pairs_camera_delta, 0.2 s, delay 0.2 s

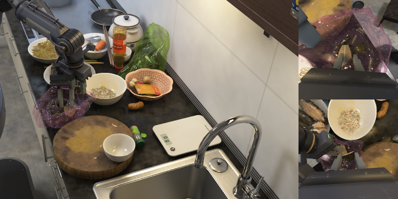R -266 -43 1564, -2 68 73, 84 41 -36, 40. L -327 19 1649, 5 100 4, -99 4 12, 31. Camera 1079, 6 -78 -62

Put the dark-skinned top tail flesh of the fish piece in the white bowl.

R: position x=+45 y=-26 z=+37 rotation rx=+1.5 ry=+15.5 rz=+5.8 grip=-1 | L: position x=+0 y=+0 z=+0
